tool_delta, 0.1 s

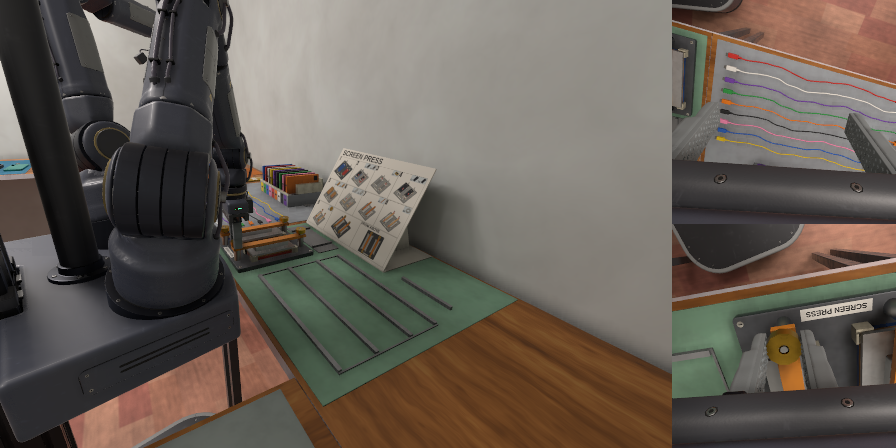R -246 343 760, 0 100 0, -48 0 88, 27. L -495 44 1059, 0 100 0, -70 0 72, 110. Base. Camera 408, 1 35 94, 100 -4 0

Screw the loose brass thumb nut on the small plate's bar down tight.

R500500500500500501513 L500500500500500500500
